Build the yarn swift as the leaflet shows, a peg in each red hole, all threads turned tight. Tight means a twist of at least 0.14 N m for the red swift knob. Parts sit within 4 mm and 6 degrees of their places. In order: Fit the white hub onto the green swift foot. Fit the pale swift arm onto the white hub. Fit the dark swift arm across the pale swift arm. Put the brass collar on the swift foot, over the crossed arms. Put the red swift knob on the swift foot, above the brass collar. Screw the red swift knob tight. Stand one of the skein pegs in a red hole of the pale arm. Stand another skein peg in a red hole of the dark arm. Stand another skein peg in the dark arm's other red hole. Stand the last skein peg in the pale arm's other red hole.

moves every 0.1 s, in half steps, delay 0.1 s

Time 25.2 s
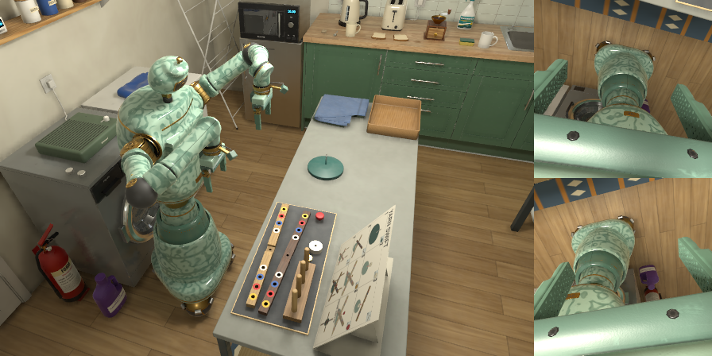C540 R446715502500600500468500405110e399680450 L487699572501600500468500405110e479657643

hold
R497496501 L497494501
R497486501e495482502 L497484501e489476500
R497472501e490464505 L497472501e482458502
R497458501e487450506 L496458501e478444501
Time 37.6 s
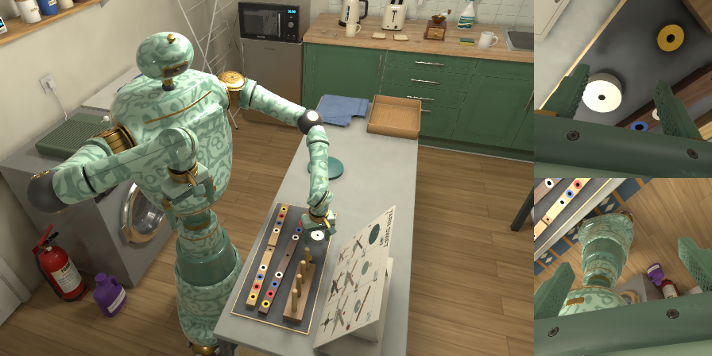C540 R443672420500600500431500428110e380631401 L534767472500600500402500481069e535681538

L513496553
L511510534
L507516515
hold
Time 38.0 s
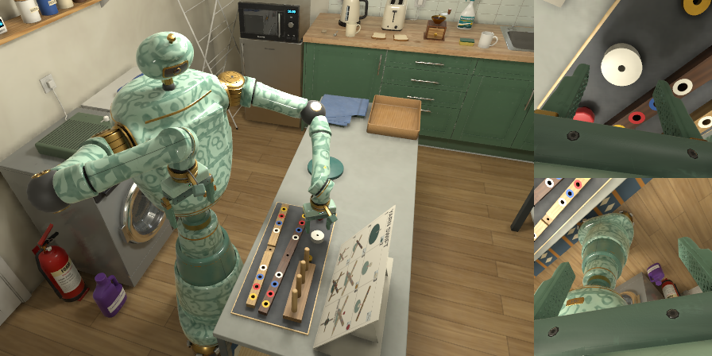C540 R443672420500600500431500428110e380631401 L536764482500600500402500482069e539677548

R505502498 L504508499
hold
hold
L503514499
L504528499
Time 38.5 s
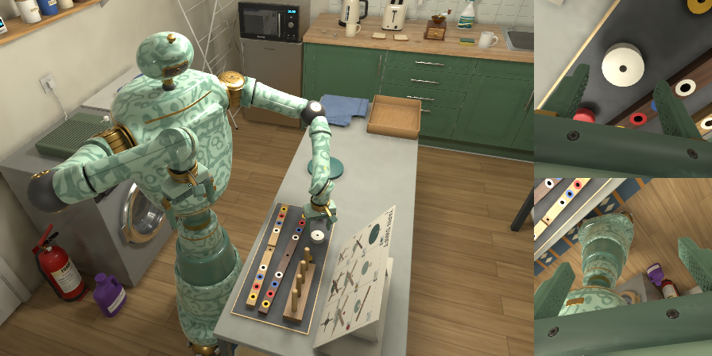C540 R443672420500600500431500428110e380631401 L536765483500600500402500482069e539678548

L504546499
L504554499500498500500
L504546499
L503532499
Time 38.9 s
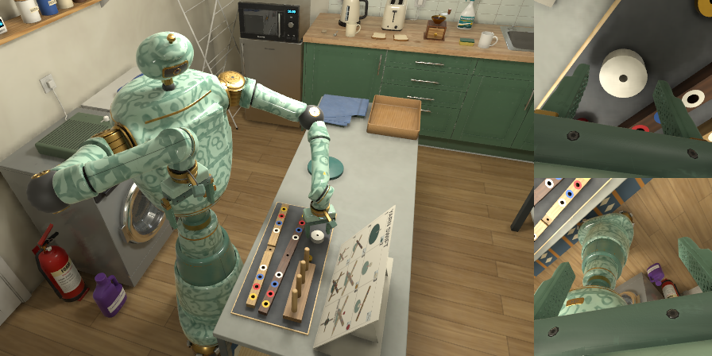C540 R443672420500600500431500428110e380631401 L536772483500600500402500482069e537682546

L504518499
hold
hold
hold
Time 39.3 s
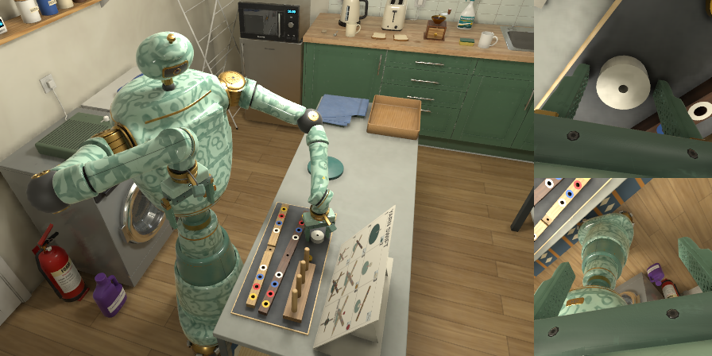C540 R443672420500600500431500428110e380630401 L536776483500600500402500481069e536685545

L503504499500500500460
L503504499500500500460
L504506499500500500460
L504506499500500500490
L504506499501500503490
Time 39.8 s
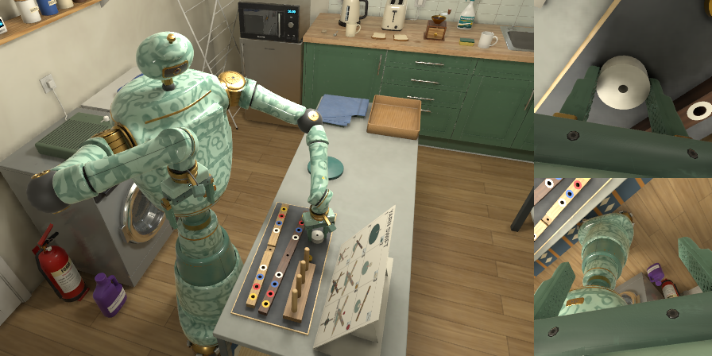C540 R443672420500600500431500428110e380631401 L536776483500600500402500481049e536685546

L504506499501500503490
hold
hold
hold
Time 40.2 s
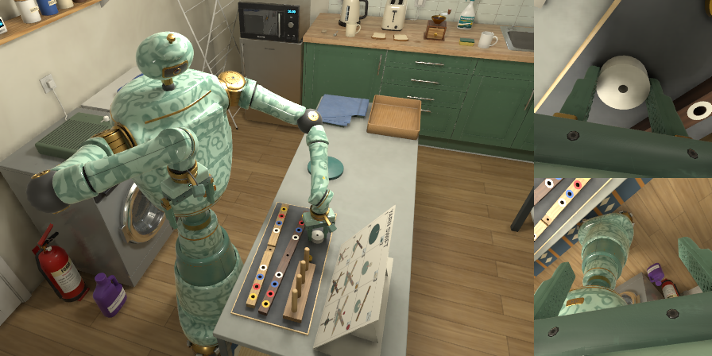C540 R443672420500600500431500428110e380631401 L536776483500600500402500481049e536685545

L504506499500500500500
hold
hold
L504496499
L504486501
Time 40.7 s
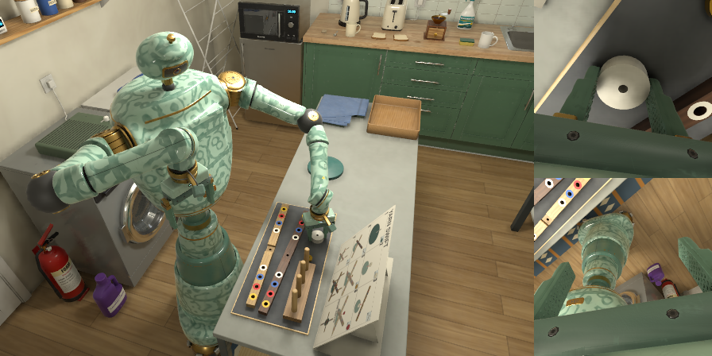C540 R443672420500600500431500428110e380631401 L536776483500600500402500481049e536685545

L507470517500502500500
L513458541
L520456571499504502500
L523462591501506503500
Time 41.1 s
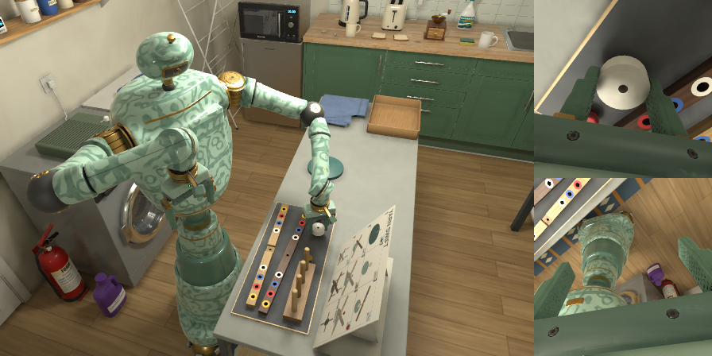C540 R443672419500600500431500428110e380631401 L537768488501600500402501482049e538681551

L525470604501506503500
L525474604501506503500
L524476606
R504502499 L526478607501504503500e487464591
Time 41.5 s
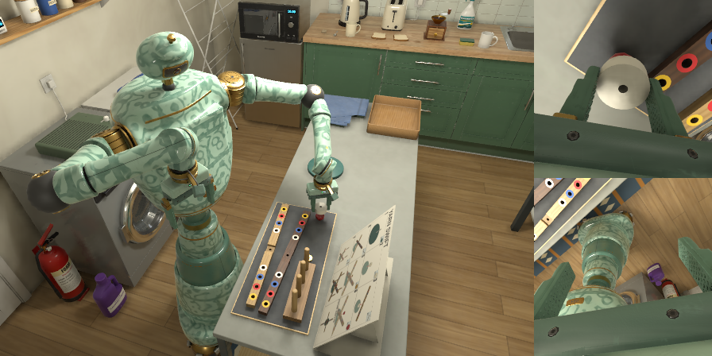C540 R444672420500600500431500428110e380631401 L542761509500600500401500487049e540674571

L526480607501506503500e479462594
L525482609501506503500e472466592
L523484608502506501500
L525484609
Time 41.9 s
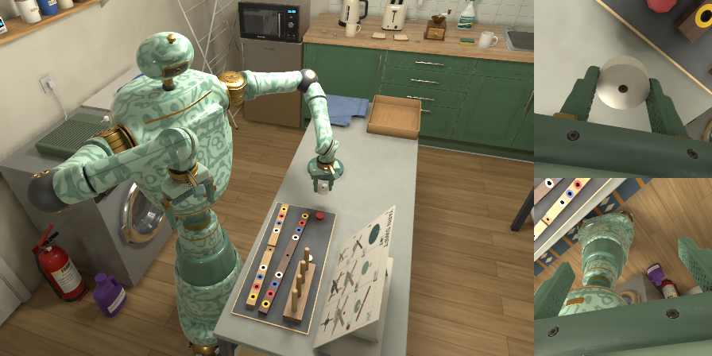C540 R444672420500600500431500428110e380631401 L547756532500600500400500490049e536667591

L525484609502504501500
L525486609499506502500
L527488609499506502500
L527490609502506501500
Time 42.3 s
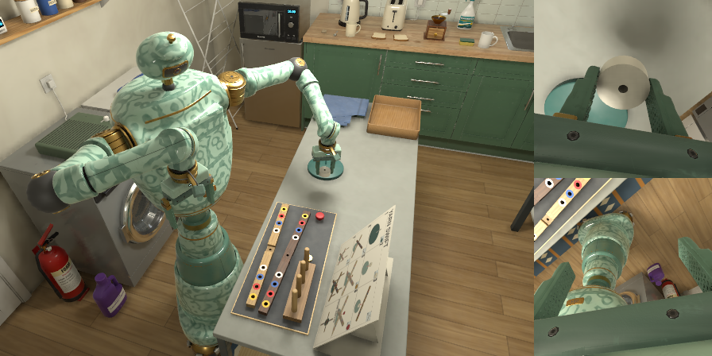C540 R443672420500600500431500428110e380631401 L552752554500600500400500494049e527662608

L526492607502504501500
L523498602499504502500
L521506586499504502500
L516512567502504501500
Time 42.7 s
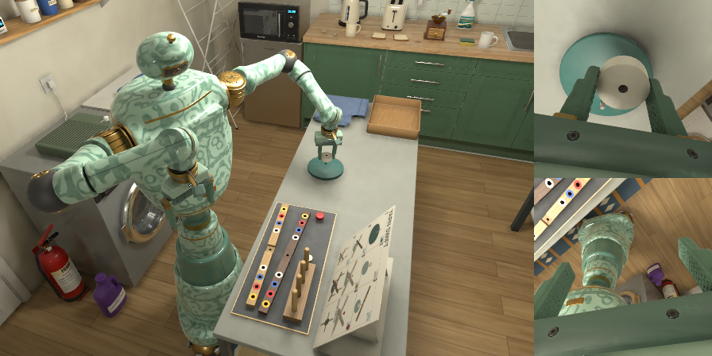C540 R443672420500600500431500428110e380631401 L556750575500600499400500497049e518658619

L514516543
L509518522
L506516508
hold
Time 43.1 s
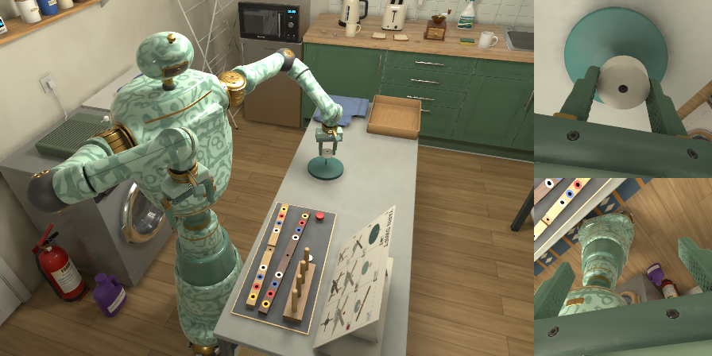C540 R443672420500600500431500428110e380631401 L558752583500600501400500499049e516657621

hold
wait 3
L505506504
hold
hold
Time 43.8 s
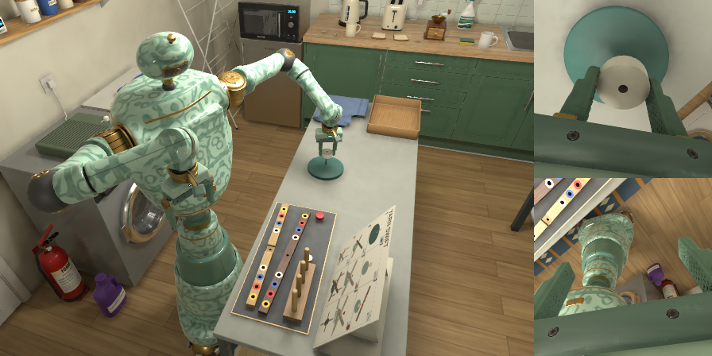C540 R443672420500600500431500428110e380631401 L558753583500600501400500499049e516657620

hold
L504506508
L505506515e478496520
L507508522e478498520
L508510524
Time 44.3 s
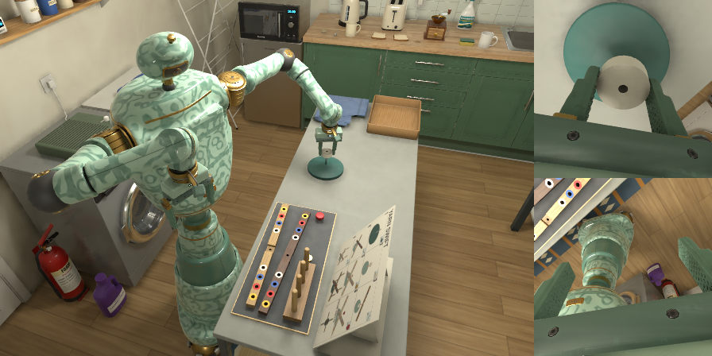C540 R443672420500600500431500428110e380631401 L558753585500600501400500499049e515657621

L508512524
L507514522
L506514513
L506516508
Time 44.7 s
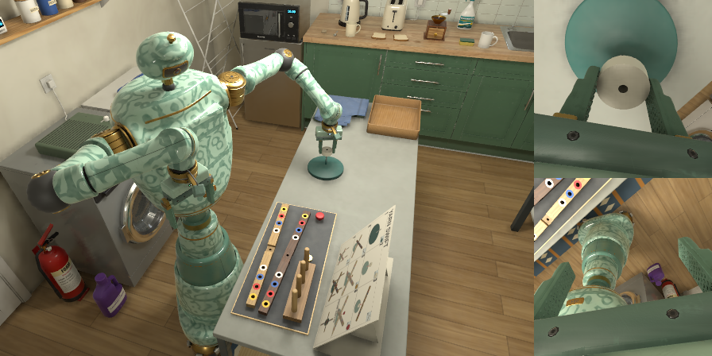C540 R443672420500600500431500428110e380631401 L559754589500600501400500499049e515658622

L505518504
L506520502
L504518501
L504514501
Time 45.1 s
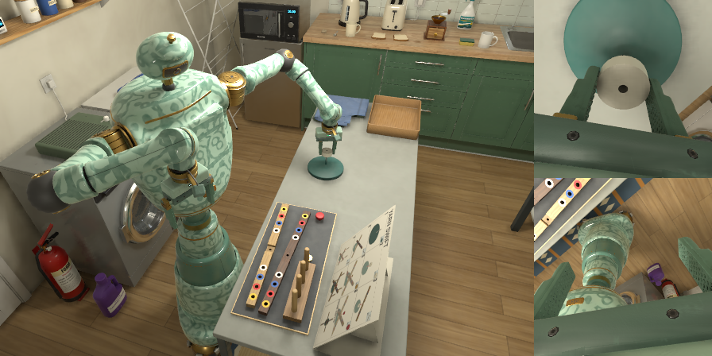C540 R443672420500600500431500428110e380631401 L559757590500600501400500499049e516658621

L504510501
hold
hold
L506510502
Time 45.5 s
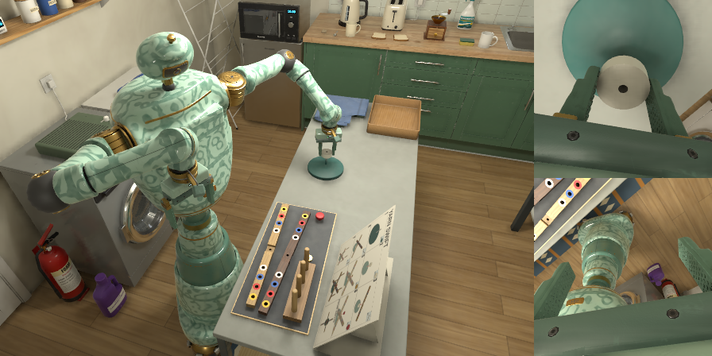C540 R443672420500600500431500428110e380631401 L559758590500600501400500499049e516658620

L506514502
L506514502
hold
L506508502
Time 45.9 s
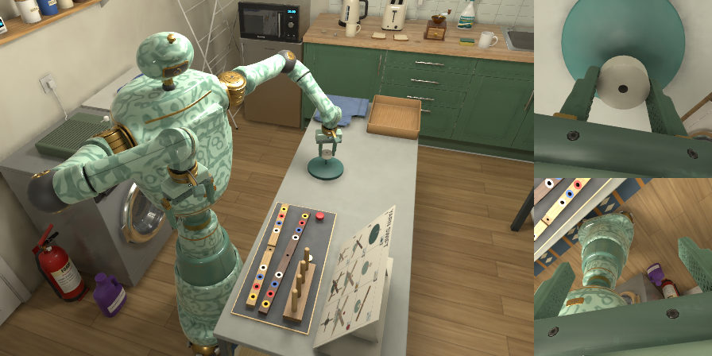C540 R444672420500600500431500428110e380631401 L559759590500600501400500499049e517659620

L506508502
L506508502
L508508503
L506510502
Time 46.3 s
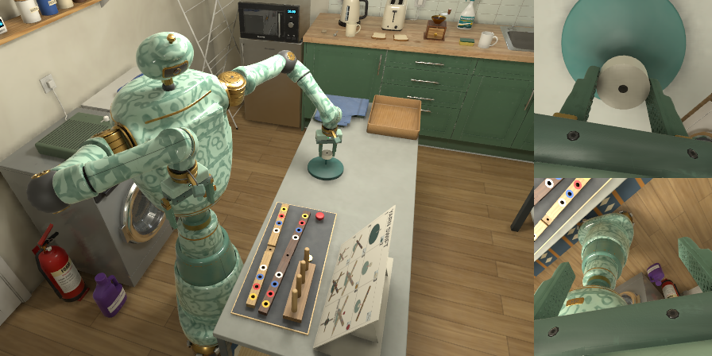C540 R443672420500600500431500428110e380631401 L560759590500600501400500499049e517659619

L506514502
hold
hold
hold
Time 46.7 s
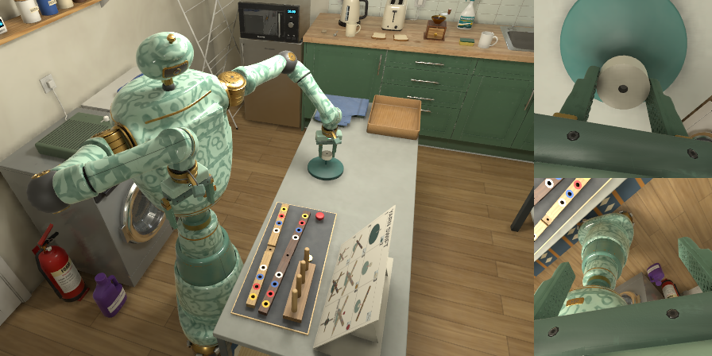C540 R443672420500600500431500428110e380631401 L560760590500600501400500499049e518659619

L506512502
L506520502
L506534502
L506544502
L506544502
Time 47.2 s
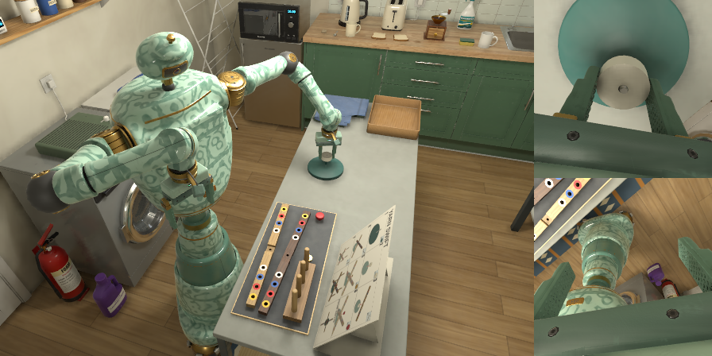C540 R443672420500600500431500428110e380631401 L559763590500600500400500499049e519660617

L508538503
L508530503
L508522503
hold
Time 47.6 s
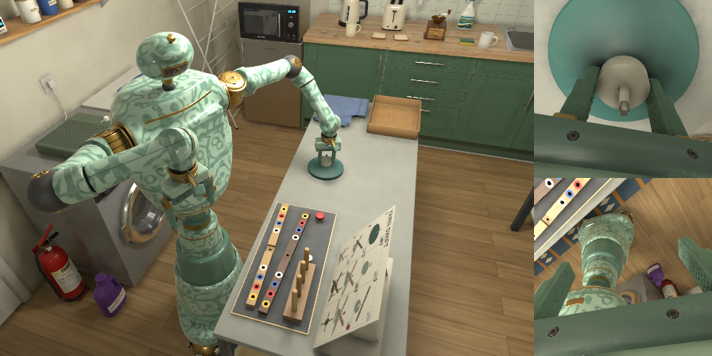C540 R443672420500600500431500428110e380631401 L559770590500600500400500499049e523662614

hold
hold
L508508503500500500511
hold
hold
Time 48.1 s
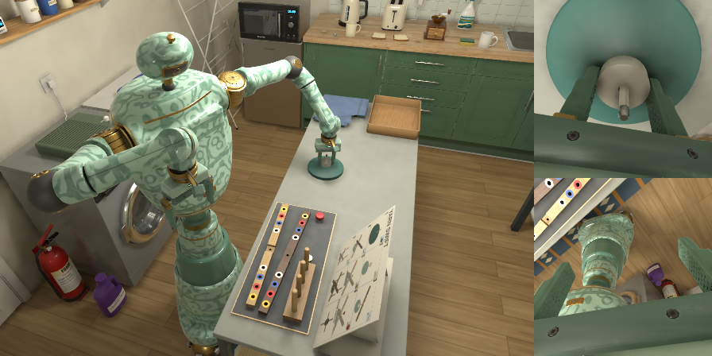C540 R443672420500600500431500428110e380631401 L559771590500600500400500499049e523663613

L505506504
hold
hold
hold
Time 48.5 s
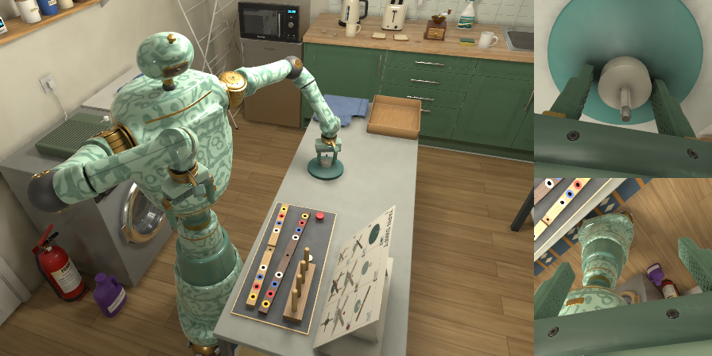C540 R443672420500600500431500428110e380631401 L560771590500600500400500499060e523663613

hold
L506498502
L504486501
L504466501
L503450499
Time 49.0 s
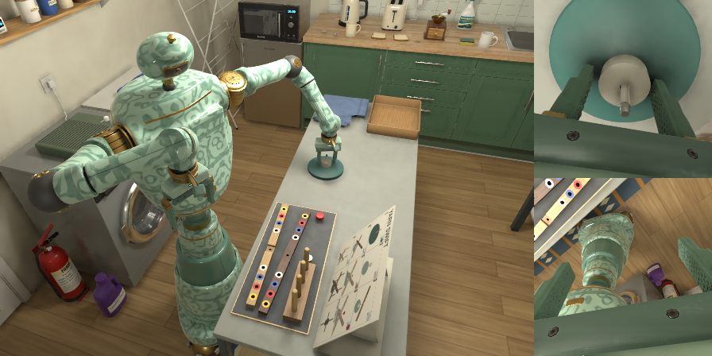C540 R444672420500600500431500428110e380631401 L560769590500600500400500499060e522662614

L498436489499502502500
L489436473
L476452443499504502500e466486530
L462474416499506502500e485496514
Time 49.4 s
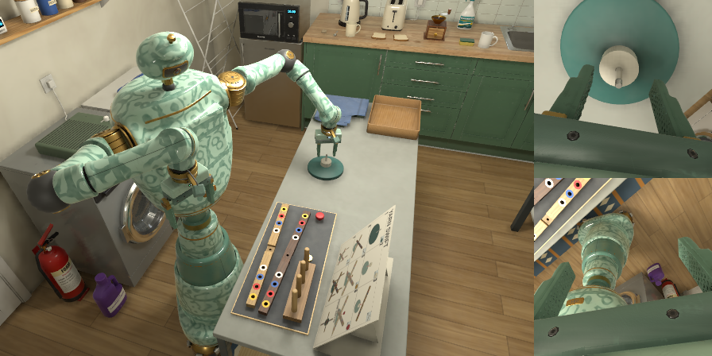C540 R443672420500600500431500428110e380631401 L559758588500600500400500500060e516658621

L454490403499508502500
L453494400499506502500
L451498400499506502500
L450500402500506500500
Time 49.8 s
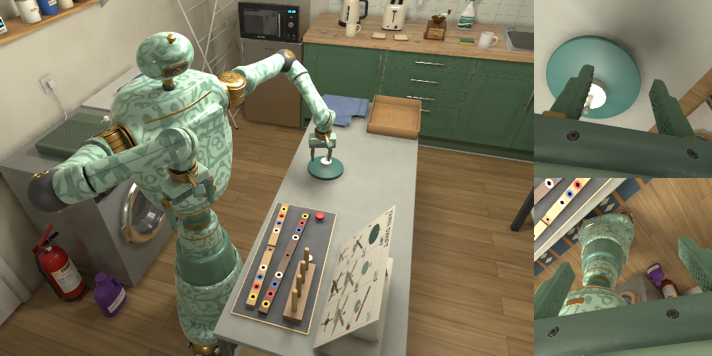C540 R443672420500600500431500428110e380631401 L548751569500600500400500504060e517658619

L451502404500506500500
L453502400499506502500
L453504400499508502500
L451504400499508502500e551520427
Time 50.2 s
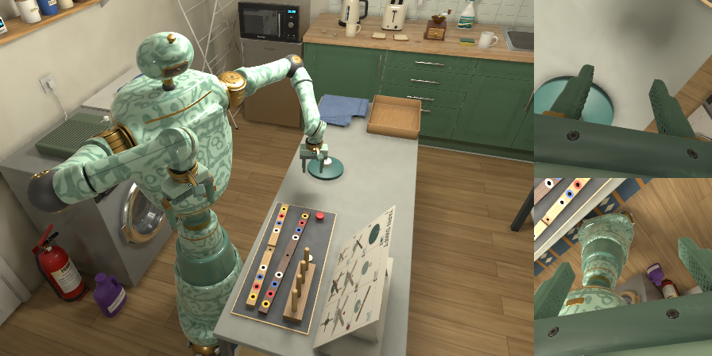C540 R443672420500600500431500428110e380631401 L537750548500600500400500508060e525661611

L452504402499506502500e551518416
L452504402500506500500e549522403
L450506402500506500500e546522393
L451506400499506502500
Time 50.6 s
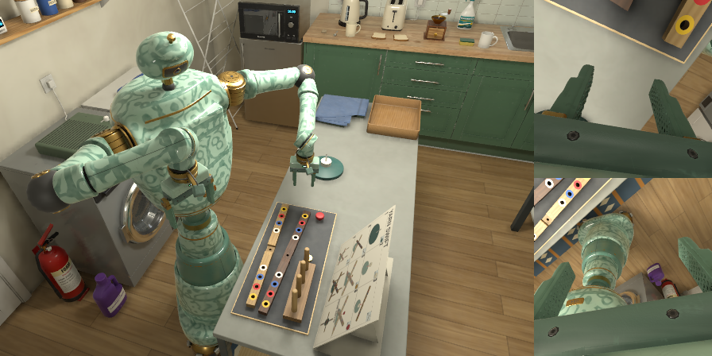C540 R443672420500600500431500428110e380630401 L525750528500600500401500513060e535666595

L453506400499506502500
L453508400498506499500
L450510402498508499500
L450510402499508502500
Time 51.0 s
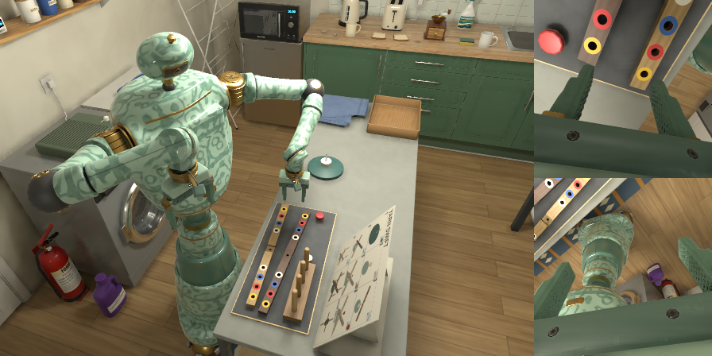C540 R444672420500600500431500428110e380631401 L514750508500600500402500517060e541670572

L451512400499506502500
L453514400498506499500
L451516404498506499500
L451520404499506502500
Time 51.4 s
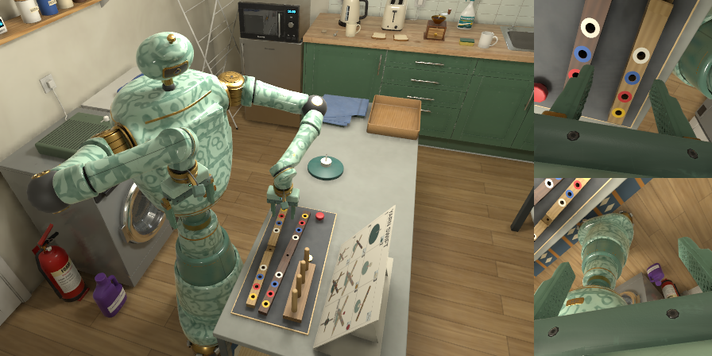C540 R444672420500600500431500428110e380631401 L502752488500600500403500522060e540675549

L452528407499506502500
L456534414497506501500
L467538431498506499500
L479542452
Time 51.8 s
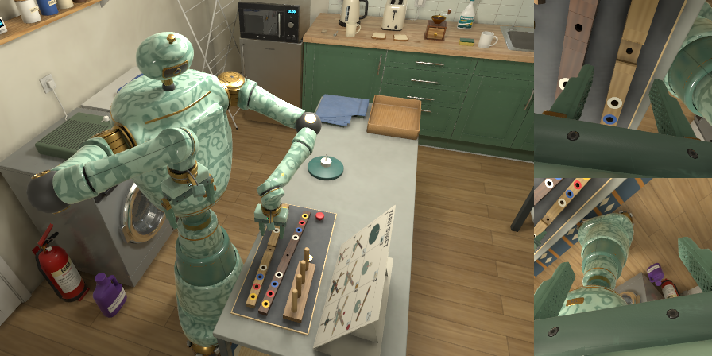C540 R443672420500600500431500428110e380631401 L492757469499600500404499526060e532680528

L490538473498504499500
L500528489
L503516497
L504508501499500502500
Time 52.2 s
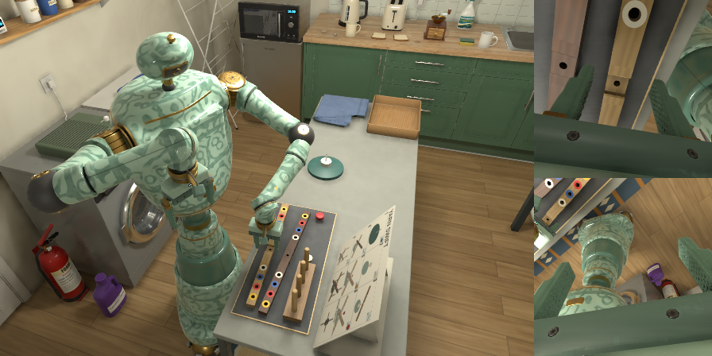C540 R443672420500600500431500428110e380631401 L488763462500600500404500529060e526685522

L504504501
hold
L504506499500500500486
L504516499
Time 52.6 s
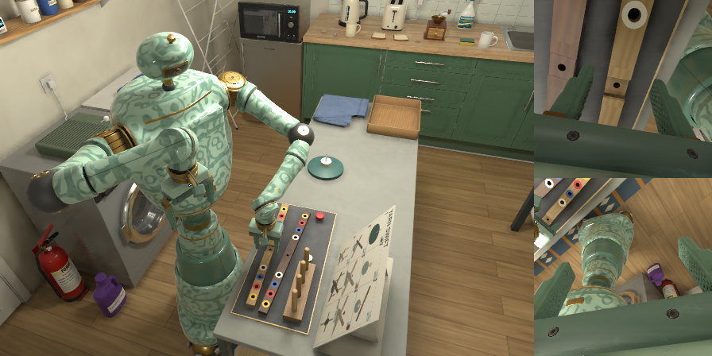C540 R443672420500600500431500428110e380631401 L488764462499600500404499529060e526685522

L504528499
L504546499
L504556499501500498500
L504550499
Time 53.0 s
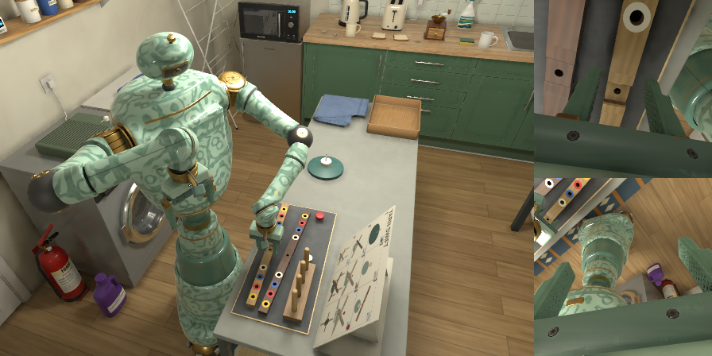C540 R443672420500600500431500428110e380631401 L488769462500600500404500529046e525688522

L503534499
L504518501
L504508501
hold
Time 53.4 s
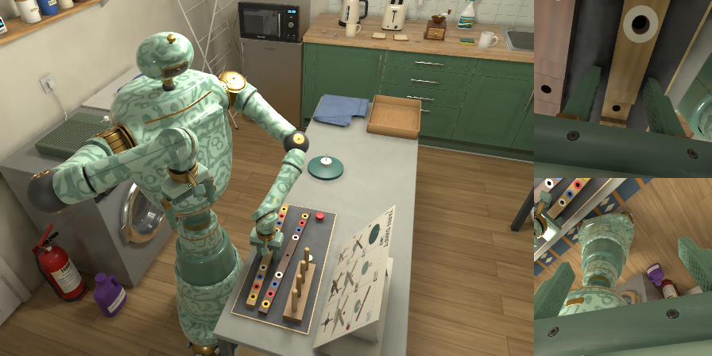C540 R443672420500600500431500428110e380631401 L488776462500600500404500529046e522692521

hold
hold
hold
L503502499
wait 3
L503502499499500502460
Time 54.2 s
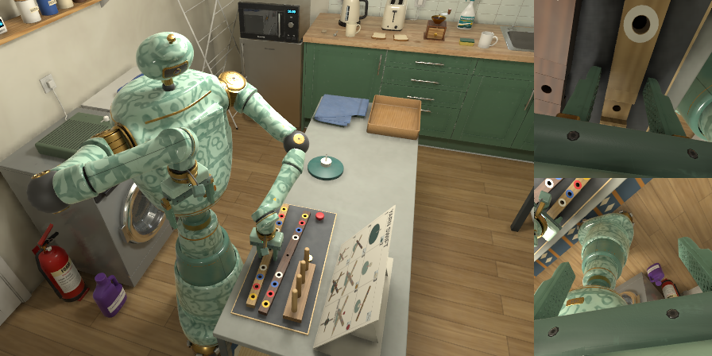C540 R443672420500600500431500428110e380631401 L488776462501600500404500529046e522692521

L503502499499500502460
L502504501500500500468
hold
hold
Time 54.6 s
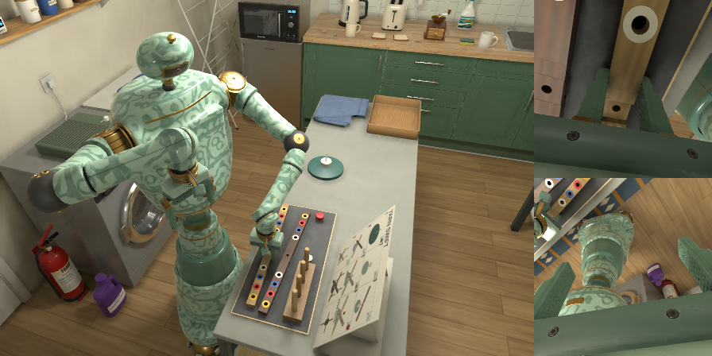C540 R443672420500600500431500428110e380631401 L488776462500600500404501529030e522692522

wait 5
L502496501
L504484501
L508462503
L511446512
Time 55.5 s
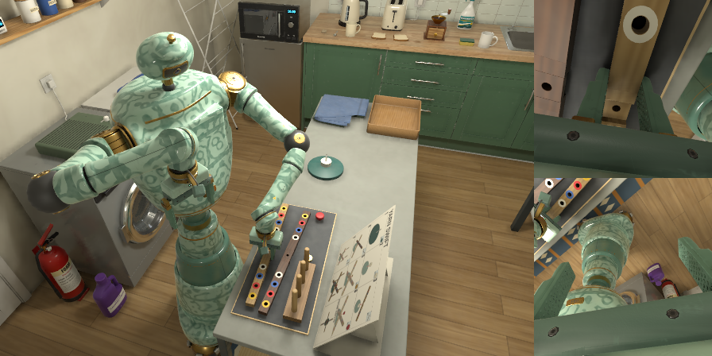C540 R443672420500600500431500428110e380631401 L488774462500600500404501529030e523691522

L525438537
L541442563
L554452581
L558462588
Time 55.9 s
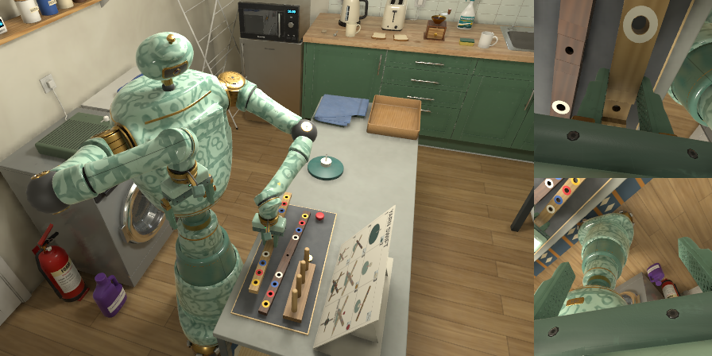C540 R443672419500600500431500428110e380631401 L492762469501600499404501529030e531683529

L561472592503502503500
L560476594
L560480594
L560482594
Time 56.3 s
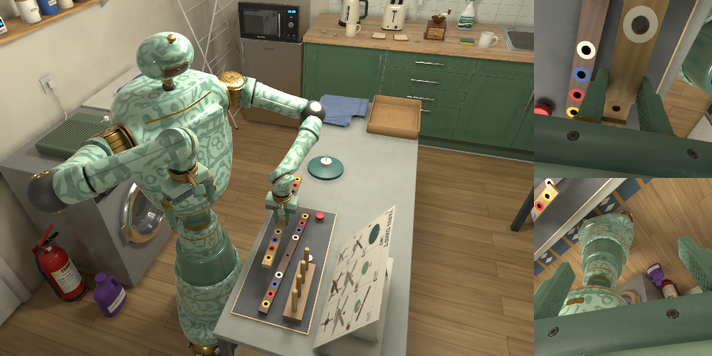C540 R443672420500600500431500428110e380631401 L504754487500600499405500530030e539676549

L560484594
L560486594
L560488595502502501500
L561490596
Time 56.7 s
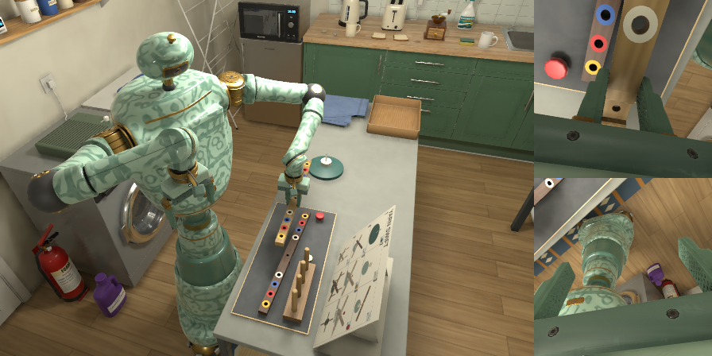C540 R443672420500600500431500428110e380631401 L516750506500600499405500530030e541671572

L561490596
L561492596
L560492595502500501500
L558494595
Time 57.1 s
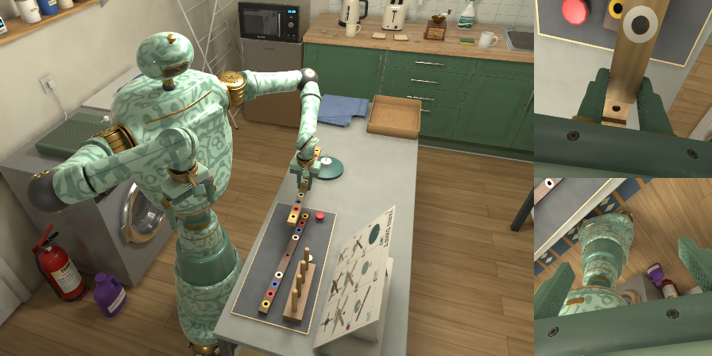C540 R444672420500600500431500428110e380631401 L528747526500600499405500531030e535666594

L560494595
L561496596502500501500
L561498596
L561500596
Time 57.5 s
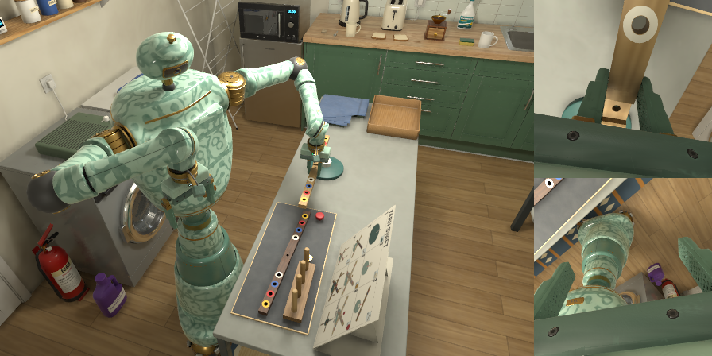C540 R443672420500600500431500428110e380631401 L540745545500600500405500532030e526661610

L560502595502502501500
L560506595
Re463508497 L556514592e465494532
L555522585500500500500
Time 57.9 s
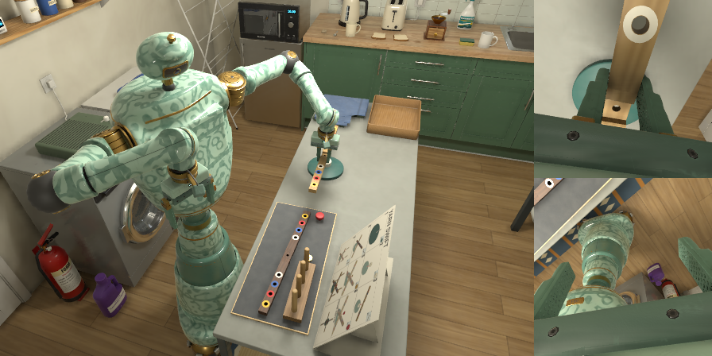C540 R443672420500600500431500428110e380631401 L552745565500600500406500533030e519658618

L544532567
L533538552502500501500
L520536528
L511528512
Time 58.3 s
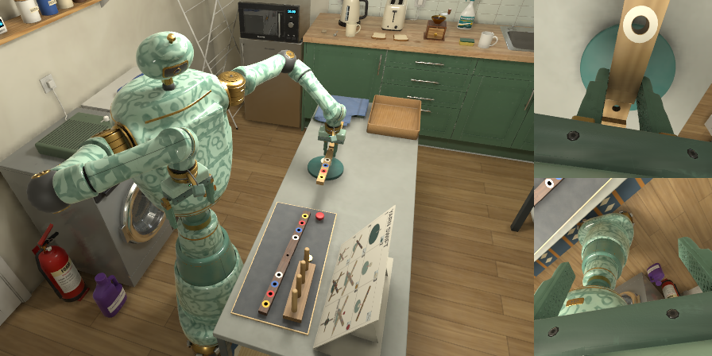C540 R443672420500600500431500428110e380631401 L561750579500600500406500533030e518658619

L505518504
hold
hold
L499504502
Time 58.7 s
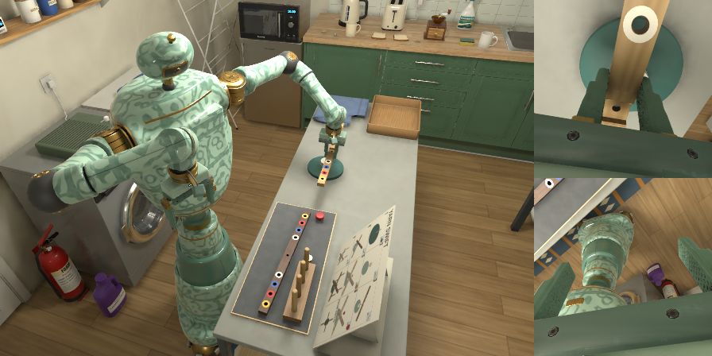C540 R443672420500600500431500428110e380631401 L562754580500600500406500533030e519659618

L492506504500500500500
L488506504
L485508505501500498500
L487508506
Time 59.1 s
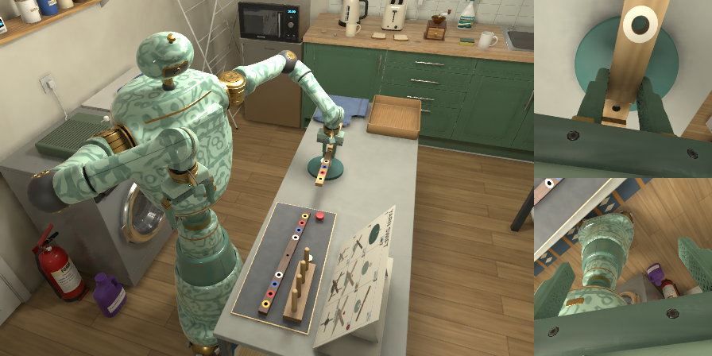C540 R443672420500600500431500428110e380631401 L560754581500600500406500533030e518659619

L489510507
L494510504
L499512504500500500500
L501516503
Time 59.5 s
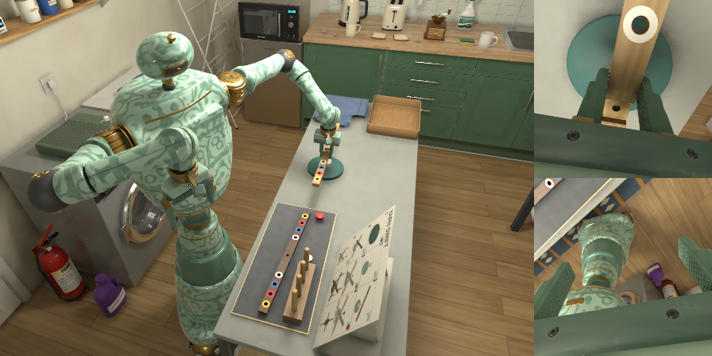C540 R443672420500600500431500428110e380631401 L557755582501600500406501533030e516658620

L501518503
L504516501
L506514502
hold
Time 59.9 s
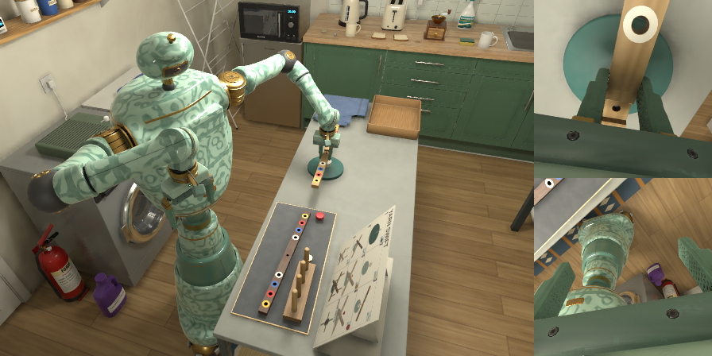C540 R444672420500600500431500428110e380631401 L557757582502600500406502533030e517658620

hold
hold
L504508501
L504512501
L504512501
